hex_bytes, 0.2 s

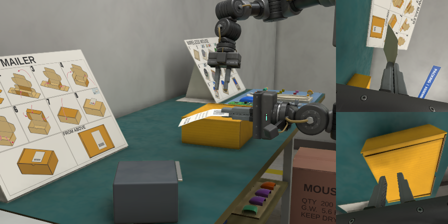R 188 222 1505, -14 94 -31, 91 0 -40, 22. L 147 221 1051, -89 2 46, -2 -100 0, 0. Base. Camera 379, 0 20 98, 100 1 0

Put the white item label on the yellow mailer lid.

800800800800800800CC65197FC8CA809745800FF9800800800
